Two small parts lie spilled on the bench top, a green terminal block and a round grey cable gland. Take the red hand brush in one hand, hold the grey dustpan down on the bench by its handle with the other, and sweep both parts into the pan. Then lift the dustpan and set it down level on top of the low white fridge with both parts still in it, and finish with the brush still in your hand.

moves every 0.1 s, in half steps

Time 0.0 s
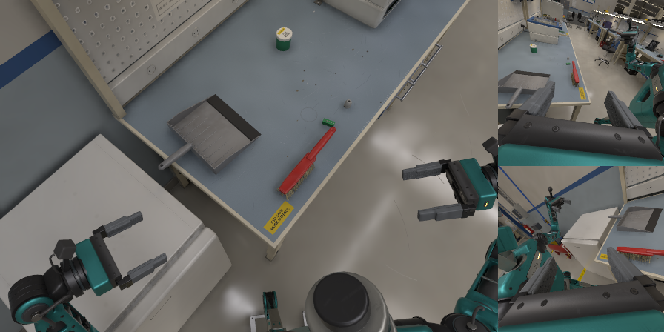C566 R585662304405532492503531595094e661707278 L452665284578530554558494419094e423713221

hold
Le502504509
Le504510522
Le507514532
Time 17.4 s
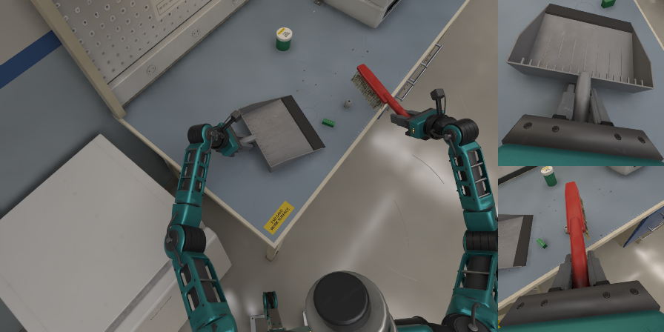C566 R616718388468568566590500544026e651710286 L499741376557577528544500410026e460705288

L507504500
hold
L500500500
hold
R500500500
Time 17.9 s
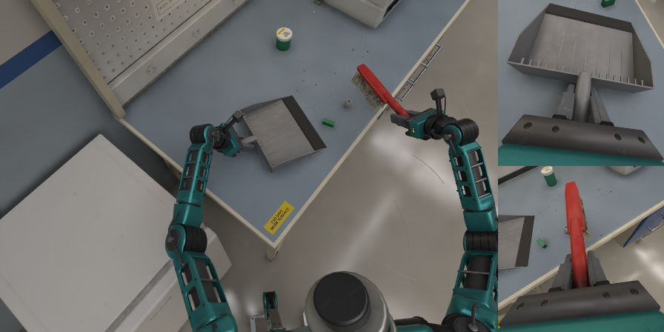C566 R616718388468568566590500544026e651710286 L500742376557577528544500410026e461706288

R498514504
R496534508
R494558509
R492574509
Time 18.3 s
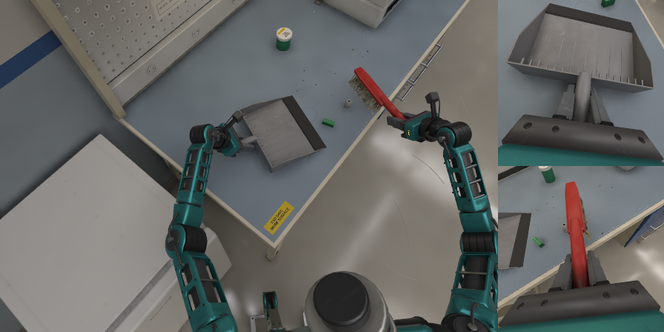C566 R615725389468567566590500544026e650713285 L500742376557577528544500410026e461706288

R484570499
R473552490
R454524479
R441506472
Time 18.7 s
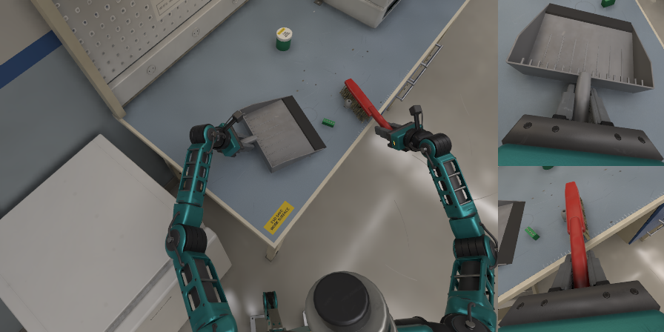C566 R609737388468567567590500543026e648719283 L500742376557577528544500410026e461706288

R436498471
R436498471501498502500
R436498471
R436498471
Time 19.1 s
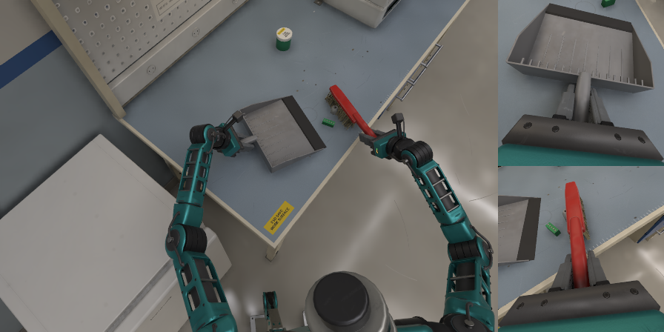C566 R595737381468567566590500544026e646722282 L500742376557577528544500410026e461706288

R436498471e477522500
R436498471
R436498471
R437498470
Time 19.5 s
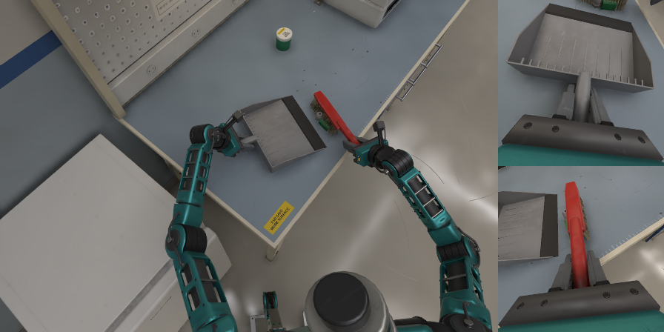C566 R581737375468567566590500544026e640726283 L500742376557577528544500410026e461706288

R437498470
R436496468
R435496466
R432498466
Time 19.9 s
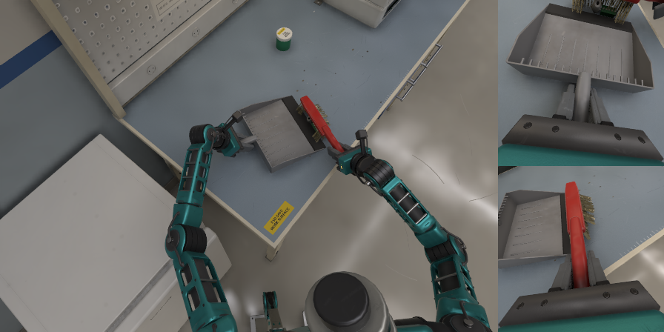C566 R568736368469566568591499542026e634729284 L499742376557577528544500410026e461706288

R434500465
R440496467
R464468479
R494436499
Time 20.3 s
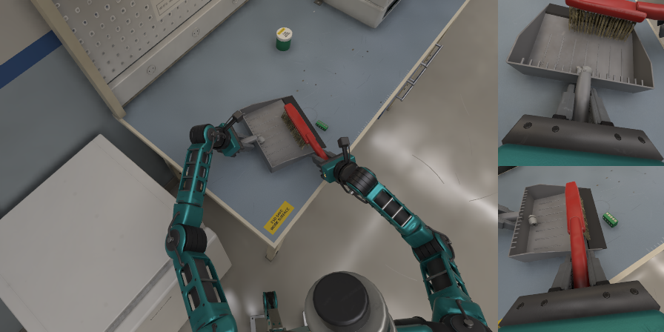C566 R556733362468568566590500544026e627730287 L500742376557577528544500410026e461706288

R536436518
R571452535
R587462543
R580466540
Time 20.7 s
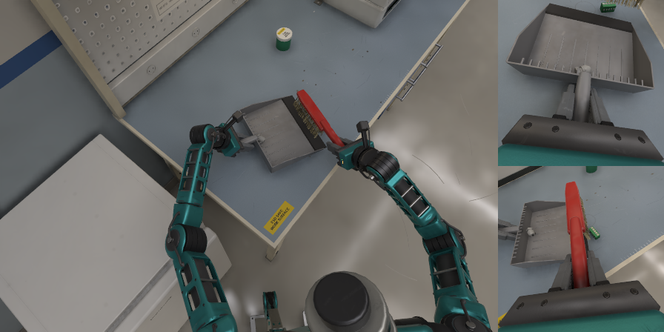C566 R568722368467568566589501545026e633723290 L500742376557577528544500410026e461706288

R560474530
R538484517
R516492508
R505496504
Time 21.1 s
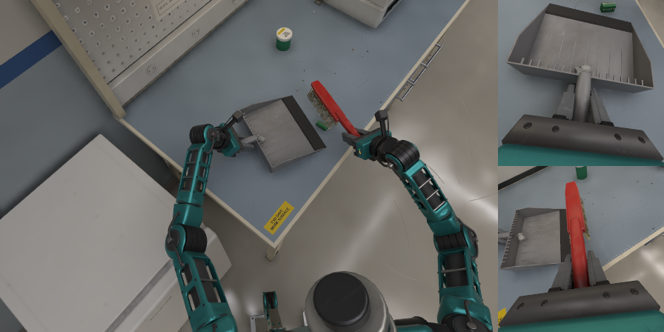C566 R577719372467568566590500544026e638720290 L500742376557577528544500410026e461706288

hold
hold
R510504503503498500500
R522510509503494500500
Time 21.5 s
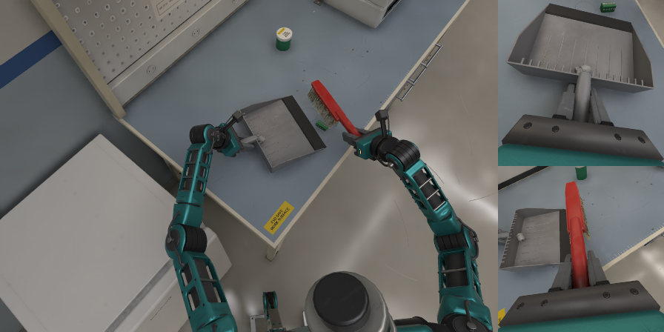C566 R578719373467567566589500545026e638720289 L500742376557577528544500410026e461706288

R540522517501490502500 L500498500500500503500
R554534522501486502500
R554544522503486500500e522510476
R544550519503488500500 L499502498500500503500
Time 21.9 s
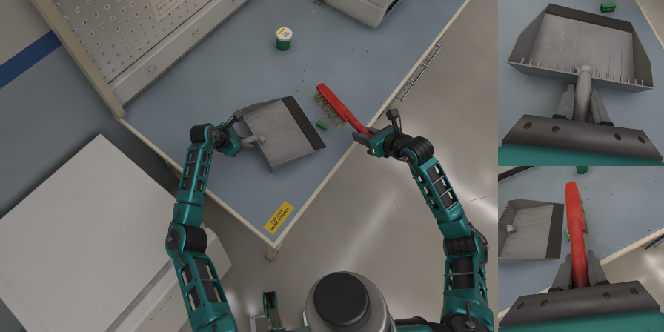C566 R588726377460567562584500554026e643721285 L500741376557577528544500410026e461705288

R524550509
R511544504
R501530502 L497502500498500504500
R500518500
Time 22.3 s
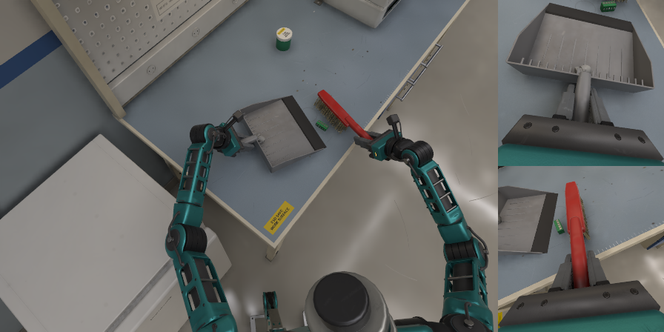C566 R592736379459567561583500556026e644723282 L500742376556578528544500410026e461705288

R499506498
hold
hold
R500498500
R499498498
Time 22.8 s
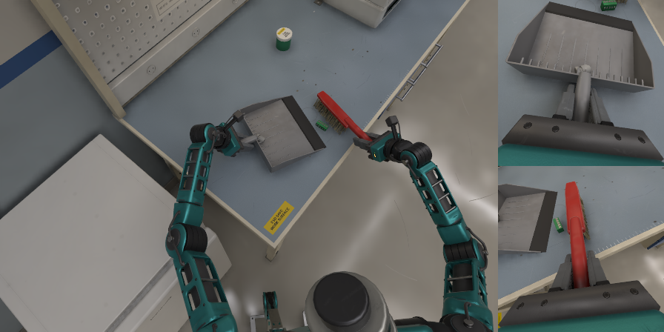C566 R591737379459567562583500556026e644724282 L499742376556578528544500410026e461705288

R491498494
R480498490501504502500
R464498482501508502500
R452500476500510500500
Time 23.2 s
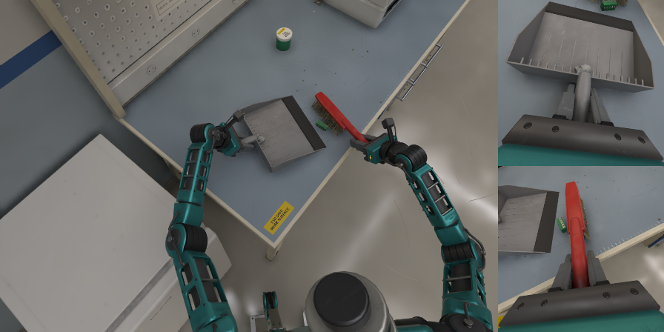C566 R587737376461567563585500553026e643725282 L499742376556578528544500410026e461705288

R445500474500512500500
R444500472501512502500
R441500472501508502500
R441498472500504500500
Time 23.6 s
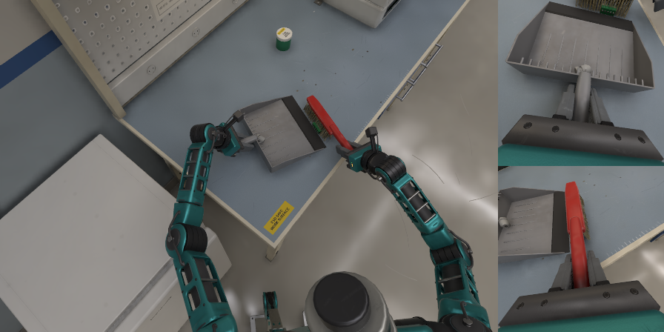C566 R575737370467567566589500545026e637729282 L499742376556578528544500410026e461705288

R441496472500502500500
R443494470
R440496470
R441494472
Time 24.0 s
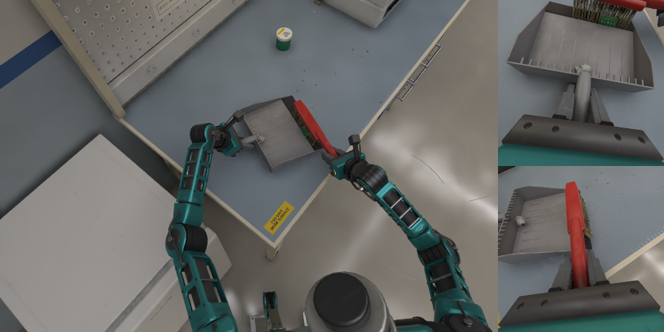C566 R562736364468567567590500543026e630732284 L499742376556578528544500410026e461705288

R449484476 L500500500
R464470482
R504448502
R543442520e518480514
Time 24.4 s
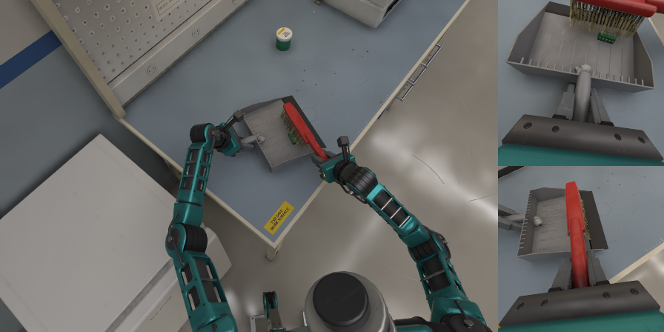C566 R556730361468568566590500544026e625730287 L499742376556578528544500410026e461705288

R573450538
R585464544
R588470544
R580472537
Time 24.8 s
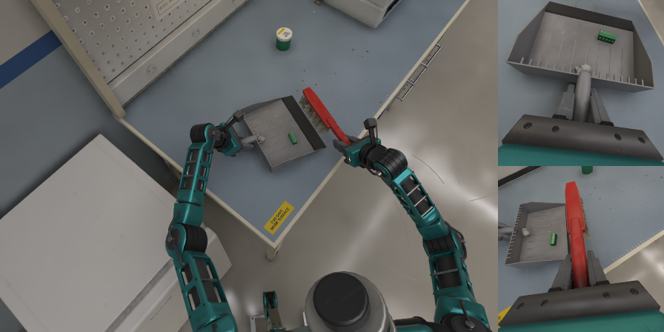C566 R573722369467568566590500544026e634724289 L499742376556578528544500410026e461705288

R559478528
R536486518
R516494508
R507496502
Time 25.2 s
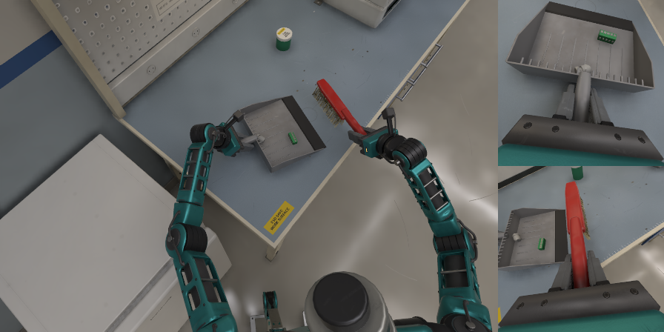C566 R582719374468568566590500544026e638721289 L499742376556578528544500410026e461705288

hold
hold
L495490496502500496500
L486476491506500491500
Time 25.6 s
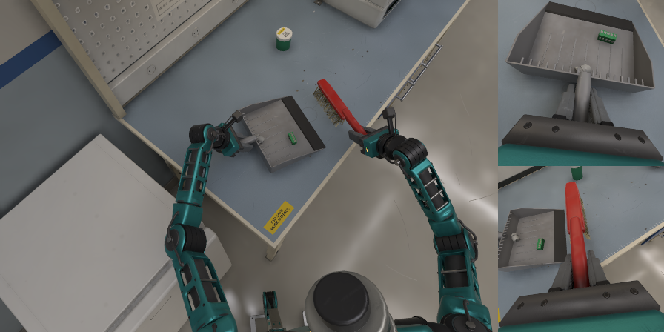C566 R582719374468568566590500544026e638721289 L499741376557577528544500410026e460706288

L468458481510494483500
L453452468512488479500
L437464452510480483500
L428480441504474492500
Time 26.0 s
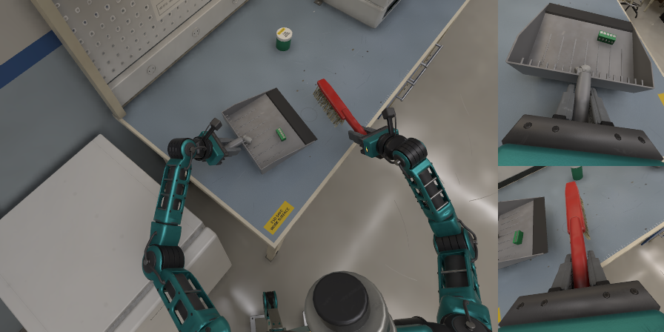C566 R582719374468568566590500544026e638721289 L487733367560569540555500417026e446710276

L425488436502472496500
L426488435502472496500
L425492433500470497500
L422492433500470497500e445486404
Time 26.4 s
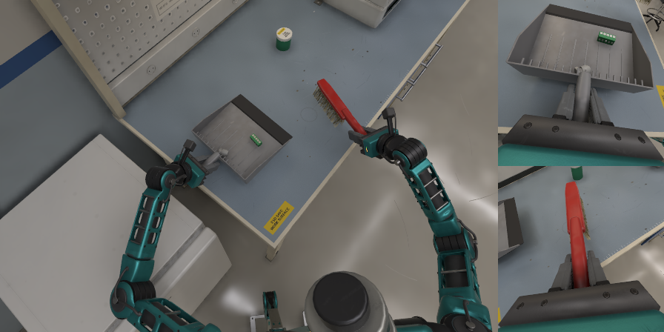C566 R582719374468568566590500544026e638721289 L470731353550568554573500432026e430711255

L422492433502472499500
L422492433502470499500
L421494434502470499500
L419494435502470499500
